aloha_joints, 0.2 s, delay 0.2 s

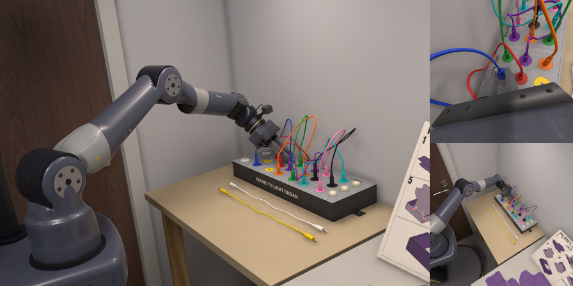R joints -29 75 33 -49 71 97, 736 189 76, 45 -57 -69, -78 -62 0, 19. Torso joints 535. Base. Camera 61 -956 554, 34 89 -30, 91 -39 -11
[-0.501, 1.308, 0.578, -0.859, 1.231, 1.697, 0.17, 0.535, 0.000, 0.000, 0.000]

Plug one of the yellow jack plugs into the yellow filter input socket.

[-0.521, 1.277, 0.594, -0.854, 1.256, 1.698, 0.17, 0.535, 0.000, 0.000, 0.000]
